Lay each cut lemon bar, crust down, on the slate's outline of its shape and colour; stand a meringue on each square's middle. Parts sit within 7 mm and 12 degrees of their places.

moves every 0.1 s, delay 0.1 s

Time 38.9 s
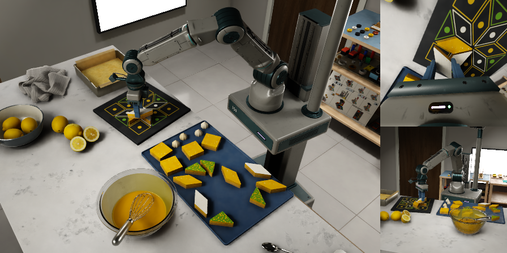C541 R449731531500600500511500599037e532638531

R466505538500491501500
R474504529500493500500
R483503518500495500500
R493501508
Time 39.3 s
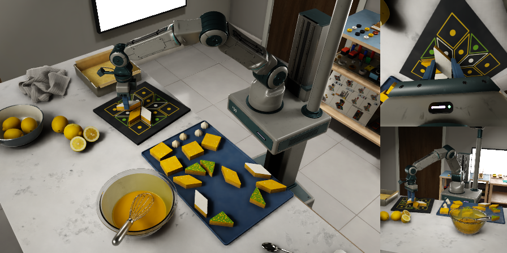C541 R437734544500600499500501600037e520645538

R498500503
hold
hold
hold
R500512500
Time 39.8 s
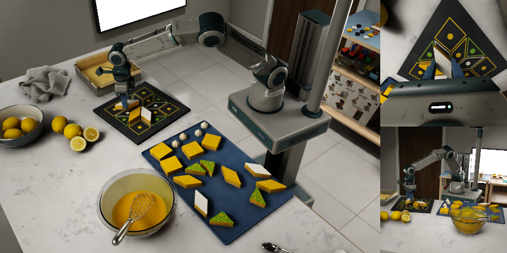C541 R436734546500600500498500600037e518646540

R499523500500499500500
R499523500
R499513500
hold
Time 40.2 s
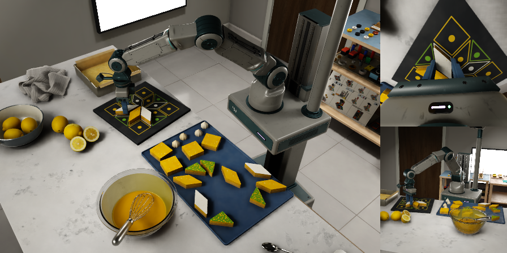C541 R435741545500600500497500600037e516648539

R500501500
hold
hold
R500501500500500500508
hold
